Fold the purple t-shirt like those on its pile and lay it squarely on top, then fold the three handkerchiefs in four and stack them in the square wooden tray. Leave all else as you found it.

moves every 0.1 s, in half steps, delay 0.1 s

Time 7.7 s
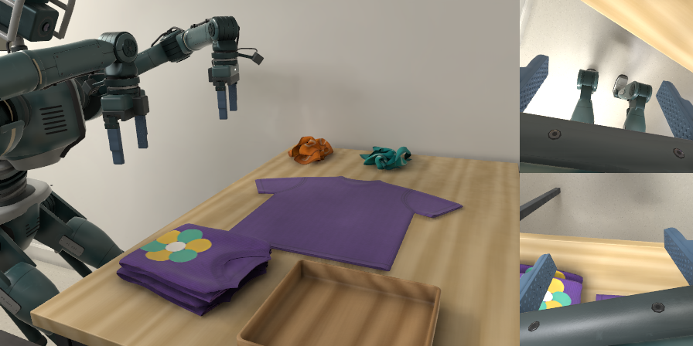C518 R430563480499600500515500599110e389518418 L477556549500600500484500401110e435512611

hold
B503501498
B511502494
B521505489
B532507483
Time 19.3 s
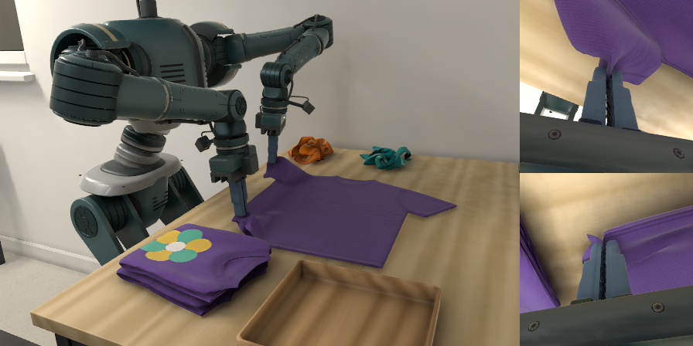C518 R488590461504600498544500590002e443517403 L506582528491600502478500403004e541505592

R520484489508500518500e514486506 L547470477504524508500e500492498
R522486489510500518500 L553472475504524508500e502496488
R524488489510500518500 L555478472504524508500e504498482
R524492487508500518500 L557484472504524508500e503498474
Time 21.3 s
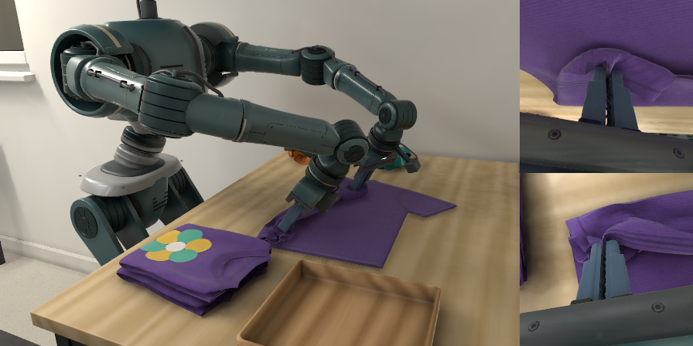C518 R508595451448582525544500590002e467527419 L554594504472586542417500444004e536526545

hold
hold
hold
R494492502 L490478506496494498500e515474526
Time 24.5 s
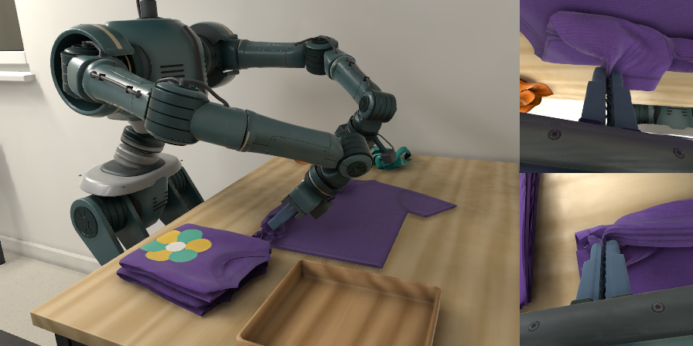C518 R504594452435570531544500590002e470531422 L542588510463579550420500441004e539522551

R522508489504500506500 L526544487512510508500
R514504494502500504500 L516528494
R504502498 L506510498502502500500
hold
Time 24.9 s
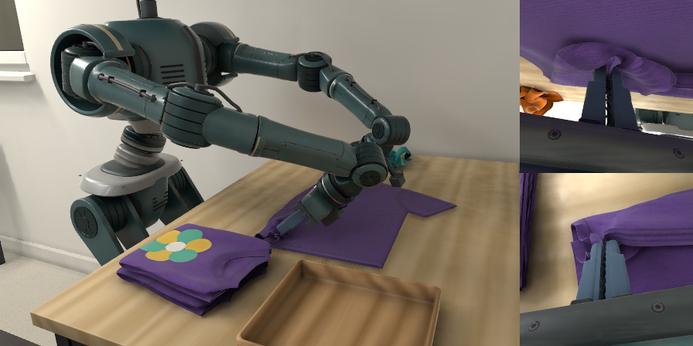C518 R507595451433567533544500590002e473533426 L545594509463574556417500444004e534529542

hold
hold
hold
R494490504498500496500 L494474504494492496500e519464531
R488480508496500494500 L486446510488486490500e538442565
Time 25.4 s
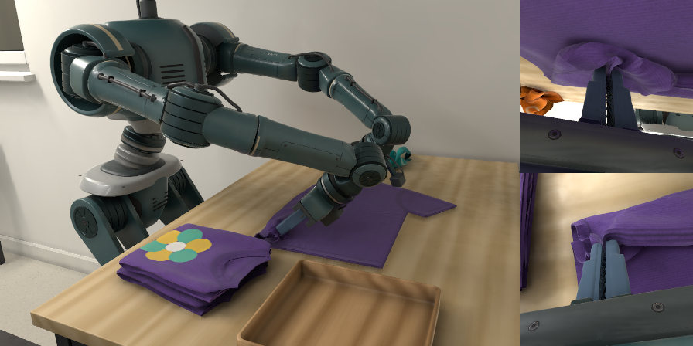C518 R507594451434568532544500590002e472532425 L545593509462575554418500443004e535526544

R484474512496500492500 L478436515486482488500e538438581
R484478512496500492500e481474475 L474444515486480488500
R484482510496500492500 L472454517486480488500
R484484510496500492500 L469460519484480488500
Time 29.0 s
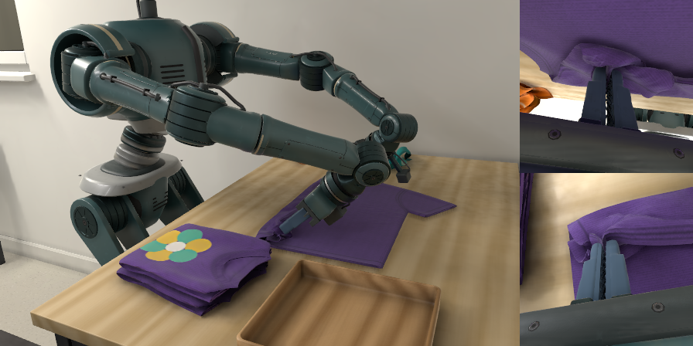C518 R509595452434567532544500590002e474533428 L546594511455574550425500433004e536529546

hold
hold
R500500500500500500510 L500500500500500500510
R500500500502500500514 L500502500500500500512
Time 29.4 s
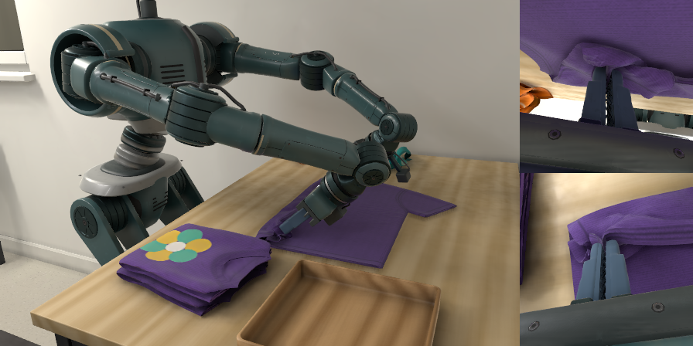C518 R509595452433567532544500590009e475533428 L546594512455574550426500433011e536528546

R498502498 L500504500
R498502496500500498503 L500504500498500498503
R500502496494500490500 L504504498492500492500
R504502494490500482504 L508502494484500486503
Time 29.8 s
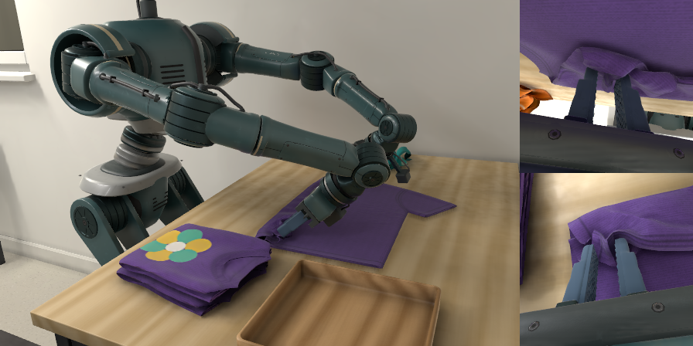C518 R508595451435569532544500590019e473532426 L547595512457576548426500433019e537528548

R506502490487500476500 L512502490482500485500
R508502486487500474503e477472469 L518502486482500483503
R510502486489500476500e475472473 L522504483482500483500
R512502486489500476504 L526502483480500483503
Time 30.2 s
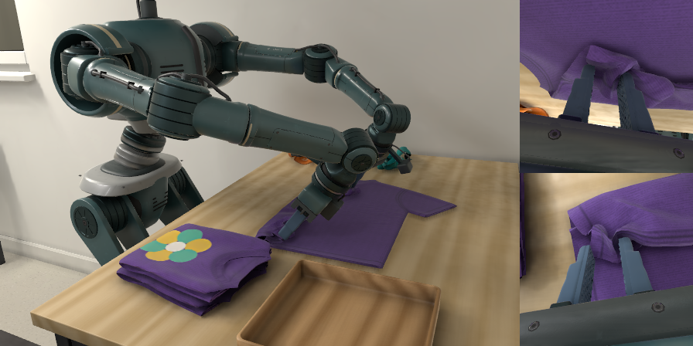C518 R510596449449582525544500590026e468527420 L550596509467587537426500433025e540524554

R514502486489500476500 L526502483480500483500e509480524
R516502486487500476500 L525502481480500483503e509482520
R516500488487500474500 L523502481479500481500e509484524
R514500490487500472504 L522500483477500481503e509482534
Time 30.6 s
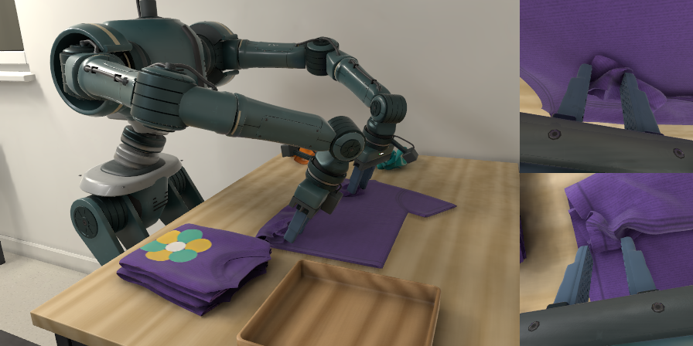C518 R513597446465592517544500590030e464523415 L555597505479595523426500433031e541520559

R516496490485500470500 L523496481475500479500e509482536
R518498490485500472500 L523498481475500479500
R520498489487500472500 L525498481477500479500
R522494487487500472500 L528494483477500481503
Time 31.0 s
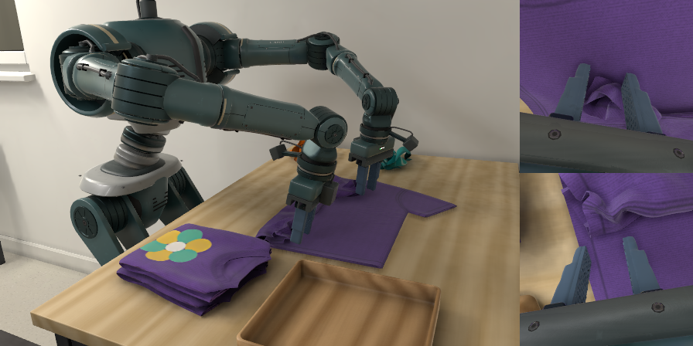C518 R517596444485599507544500590034e459520411 L561596501495600506426500433034e543517566

R522490487487500476500 L526490485480502485500
R524484487489500480503 L526484487484504486500
R526472487492500482500 L528472485488504488500
R528460485492500482500 L528460485488504488500
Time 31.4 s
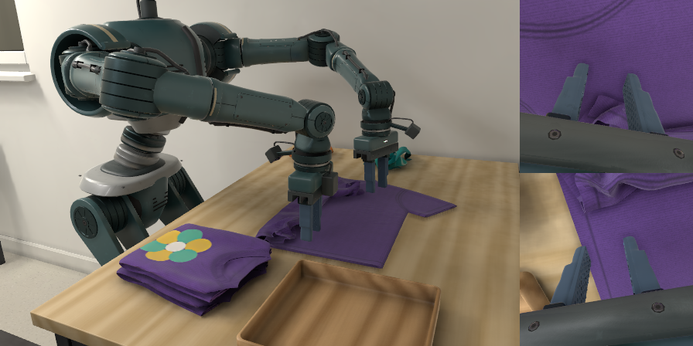C518 R521593441499600500544500590037e456518410 L565593499505600495425500434037e543516570

R530450485492500482500 L530450485486504488500
R532442485492500482500 L530444487486504488500e500472514
R534434485492500482500 L530436485488502488500
R532434483492500484500 L528436487488502490500
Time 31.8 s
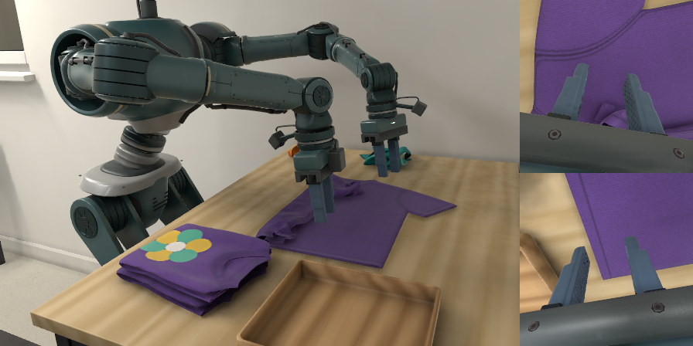C518 R529580438515599493544500590037e454511409 L573580495514598484423500437037e543510574

R520458489494500490500 L518458492492502494500
hold
hold
hold
hold
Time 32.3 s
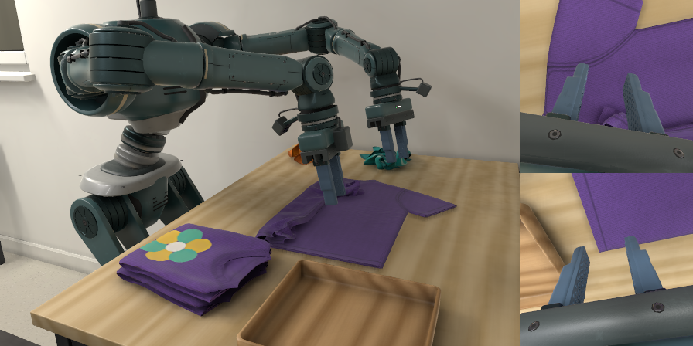C518 R531575436519598491544500590037e454509409 L575575494516597480422500437037e543508576

R500500500
hold
L498502500
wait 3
R472504515502500502495 L471502519504498504497
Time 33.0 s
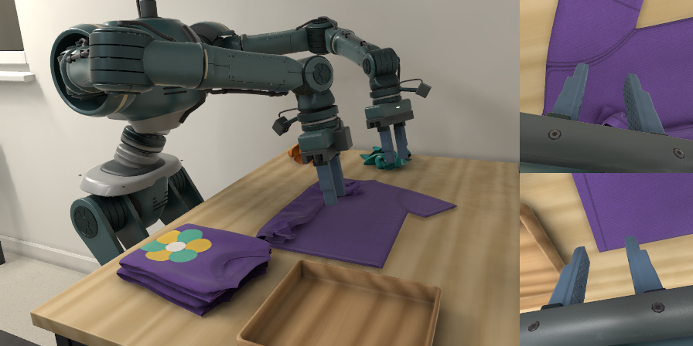C518 R531575436519598491544500590037e454509409 L575575494516597480422500437037e543508576

R445510530504500506489 L441508538506498506500
R435514534504502508500e474494487 L429512546508496506497e497484538
R439516532504502508494 L433516542510496508494
R443520530504500508500 L441520536510496510500
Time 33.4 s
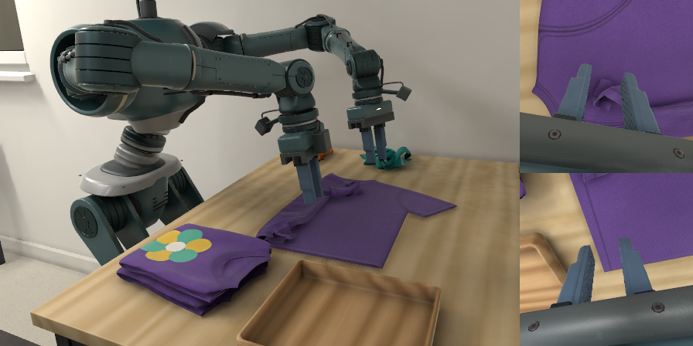C518 R519577443514599493544500590020e449509406 L561577502512598486424500435028e543506582

R449522525504500508494 L447522533510498510496
R455524523504500508500 L453524529508498508500
R459526521502500508500 L459526523508496508500
R463532521502500506500 L463534521
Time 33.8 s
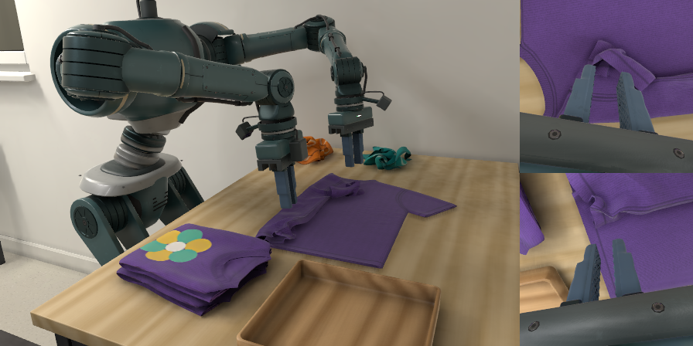C518 R509582448509600496544500590014e446511405 L551583509507599493425500433024e543507585

R467538519 L466542517e500508504
R469544519 L470550515
R470548517 L474550513
R478542513e502514500 L482544510
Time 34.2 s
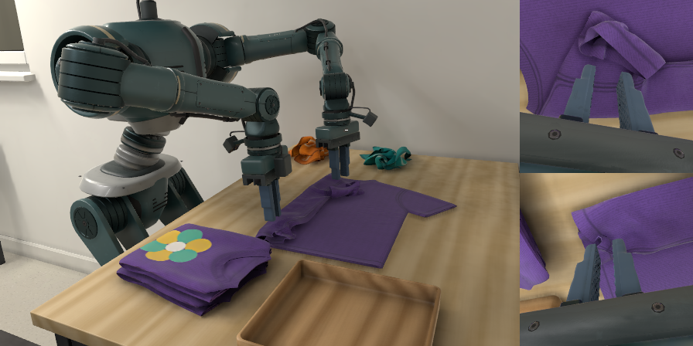C518 R502592452508600496544500590014e445515404 L544592512506600493426500433024e543511586

R488534508e506506502 L488534506
R500522500e506508502 L500520498
R510514492 L510510490
R518508486 L519504481
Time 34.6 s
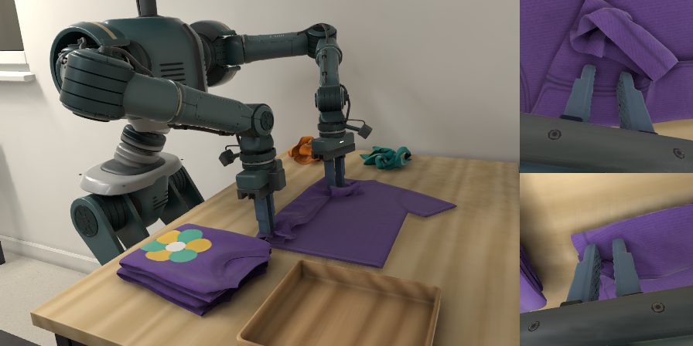C518 R501597452508600496544500590014e446517404 L544597512506600493426500433024e543512585

R522506483 L525502477
R523502481 L527500477
R521500479 L527498477
R521500479 L529498475
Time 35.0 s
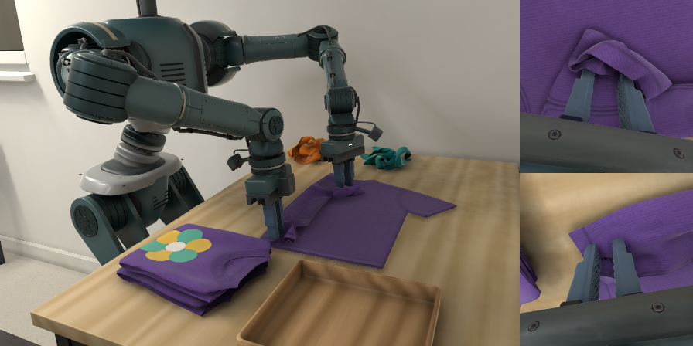C518 R505598449508600496544500590014e447518405 L549598508506600493426500433024e544514581

R521502477 L531500475
R523502477 L533502473
R523500477 L533500473
R525500477 L535500475
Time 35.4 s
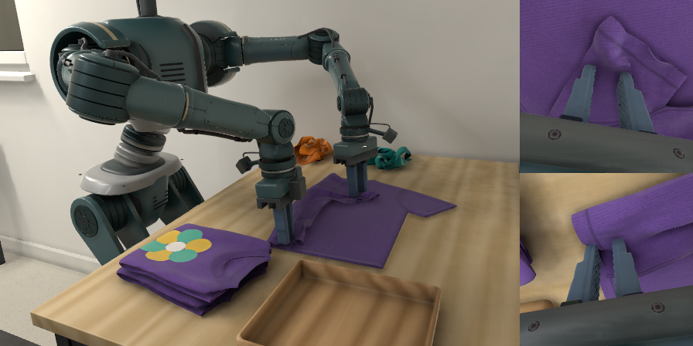C518 R511598443508600496544500590014e448518405 L557598501506600493426500433024e544516575

R525500477 L535500475
R527500479 L533500477
R529498481500500500505 L531498479500500500503
R532488483498506498500 L531488481498500496500
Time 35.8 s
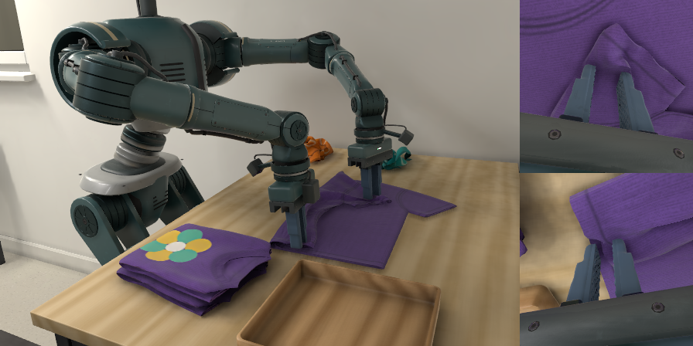C518 R517598439508600496544500590016e450518406 L564597496506600493426500433024e543518569

R532476485498512496509 L529476481494500494504
R534458485498516496500 L528458483492500492500
R536442487498516496505 L528444485492500492500e500472504
R538430487496516494500 L528432487492500492500e498462510
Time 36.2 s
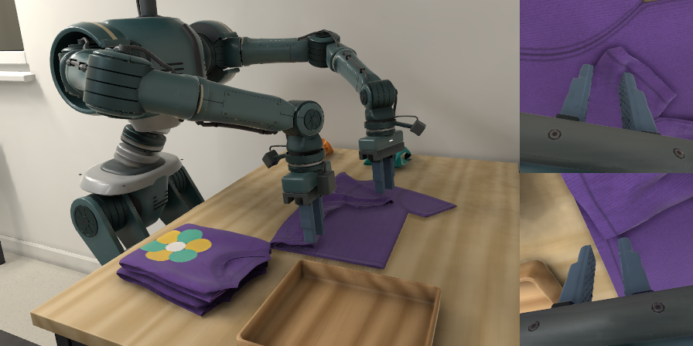C518 R524589436510599494553500585030e453515408 L570589493510599488426500433028e543515569

R536430487496514496500e514462512 L524432489492500492500
R524454493498508498500e512472510 L514456492494500496503
hold
hold
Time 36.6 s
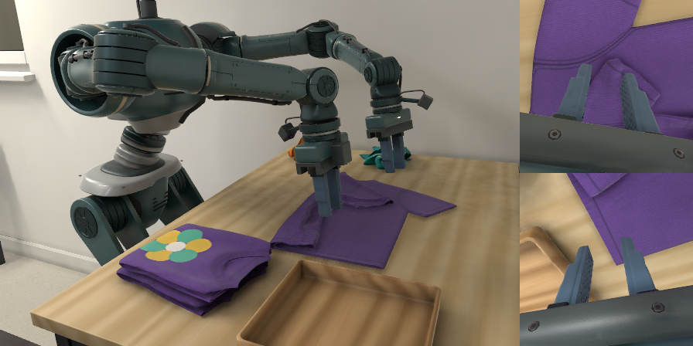C518 R529580434511599492559500581030e455510409 L573580491514598484426500433031e543510570

L500502500
R500500500
hold
R496504514502498502516 L484504510502496502515
R491510538502496504500 L455510527504488504500
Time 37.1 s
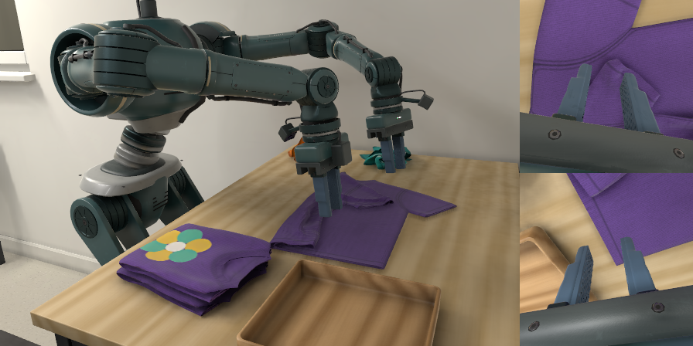C518 R529580435511599492558500581032e455510410 L572580492513598485426500432033e543510570

R487514554504492506530 L437514540506482508529
R488518556504490506500 L437516542506478510500
R487520550504490506528 L441520540508478510527e501494520
R489520546504490506500 L447522533508480510500e500496514
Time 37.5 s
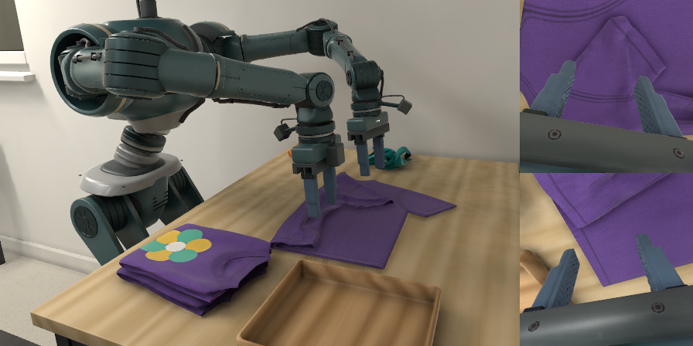C518 R526584446507600495553500585068e459512412 L559584500509599492437499422069e543509577

R489522540504492506526 L455522529506480510525e500500510
R489524534504492506500 L463524525506480510500
R489524526504490508524 L471524519506480510523
R490524518504490508500 L478524513508480510500
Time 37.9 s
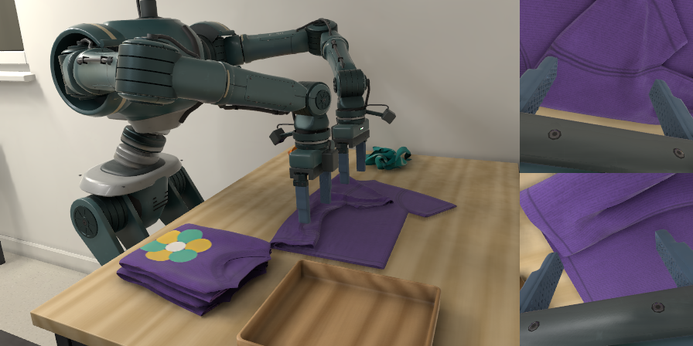C518 R524589454502600499547500588103e462514414 L551589506503600497449499414103e543510578

R490528512502492506500 L486528508506484508500
R490534506 L492534504
R492534504 L494534502
R492530504 L496530502
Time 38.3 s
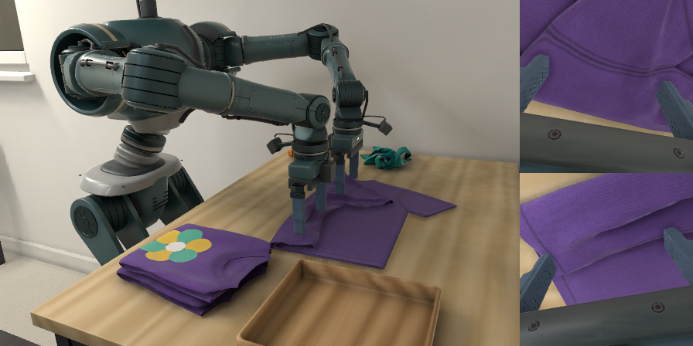C518 R522594456500600500544501590110e463517414 L549595507500600500456500410110e544512577

R496520502 L498520500
hold
L500502500500498500500
R498500500502502500500 L498500502500494500500
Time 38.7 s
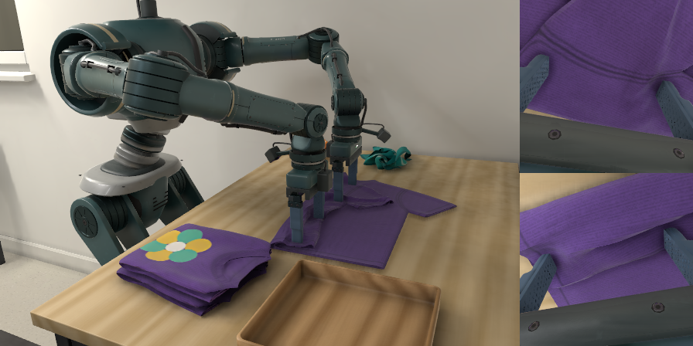C518 R521598456500600499544501590110e463519414 L548598507500600500456500410110e544515577

R496500502 L496500504500490500500
R492500504500502500500 L492500504500490500500
R490500504 L488500506500490500500
R486500506500504500500 L484500508500492500500
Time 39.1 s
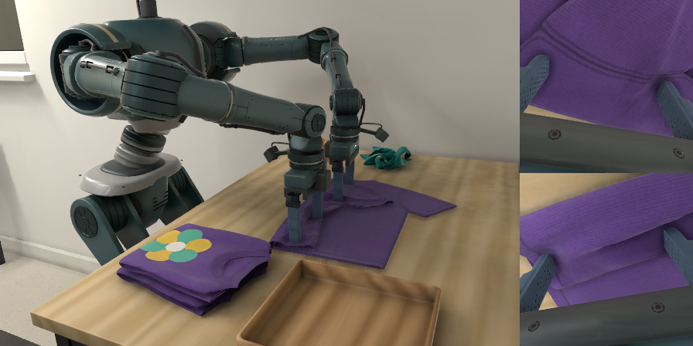C518 R520598457500600500545500589110e462519414 L546598508500600500463500407110e544515578

R484500508 L482500510500492500500
R482500508500502500500 L480500513500490500500e500492506
R478500511500502500500 L478500515500490500500e498488510
R474500513500502500500e490498492 L474500515500490500500
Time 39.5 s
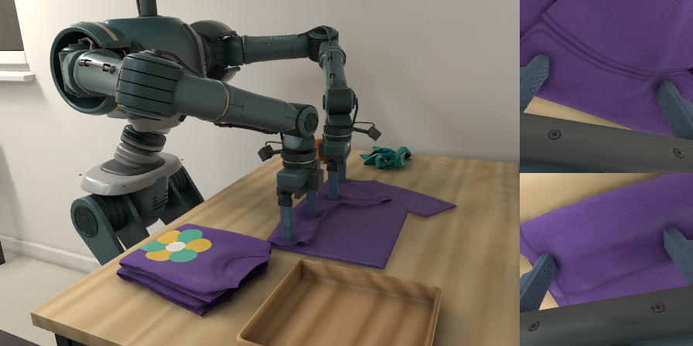C518 R516598459500600500547500588110e461519413 L542598510500600500469500405110e544513580

R472500513500502500500 L470500517500490500500
R474496513500502500500 L469496519500492500500
R478502513500502500500 L474502517500494500500
R490502506 L488500508
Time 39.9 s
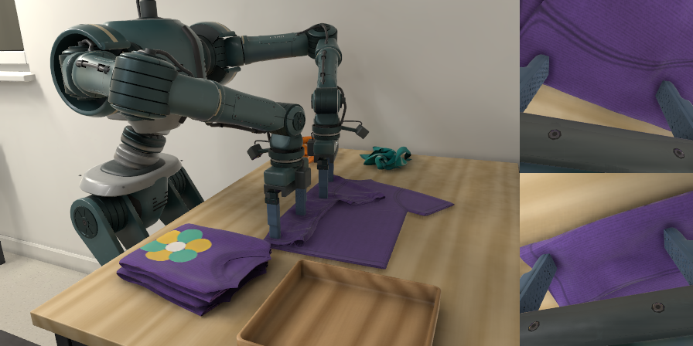C518 R510598461500600500548500588110e459518412 L536598514500600500475500403110e543512583

hold
hold
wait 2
R498500500 L498502500
R496500502 L496502502
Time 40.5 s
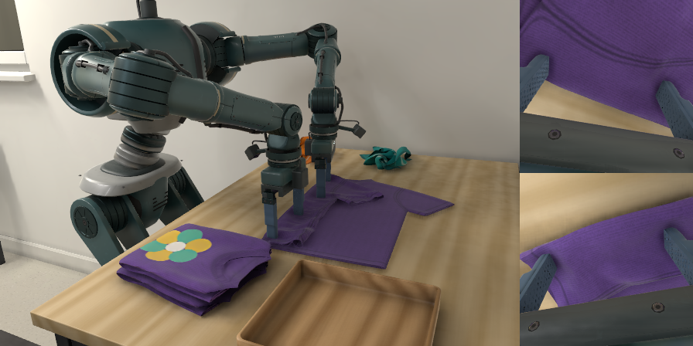C518 R510598462500600500548500587110e459519411 L536598514500600500475500403110e543512583

R494500502 L494502502
R492500504 L492500504
R490500504 L490500504500502500500
R488500506 L488500506
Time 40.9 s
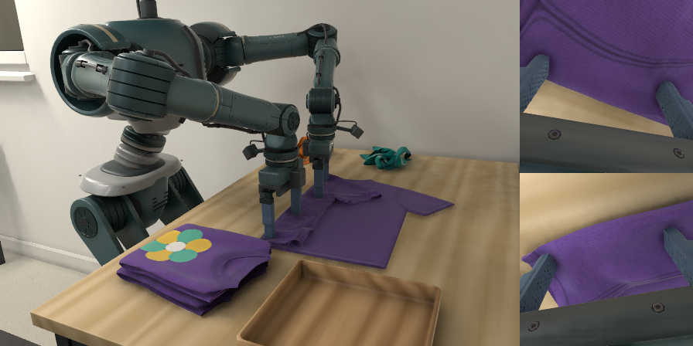C518 R508598462500600500548500588110e458519411 L534598515500600500475500403110e543512583

R486500506 L486500508500502500500
R484500508 L484500508
R480500509 L482500508500502500500
R478502511 L480500511
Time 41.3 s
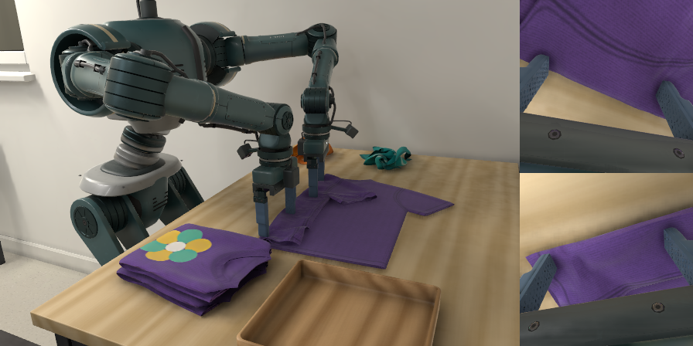C518 R505598464500600500548500587110e457519410 L531598517500600500473500404110e543512585

R476502513 L478500513500502500500
R478500511 L476500513
R486500506 L484500506
hold
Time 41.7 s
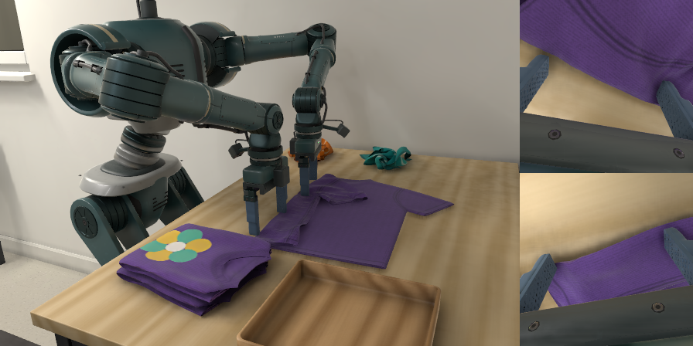C518 R501598466501600500548500587110e456519410 L527598519500600500473500404110e543512586

hold
R500500500
R500496500500502500500 L500496500500502500500
R502478498500508500500 L502480500500504498500
R504460496500516500500 L504462498500508498500
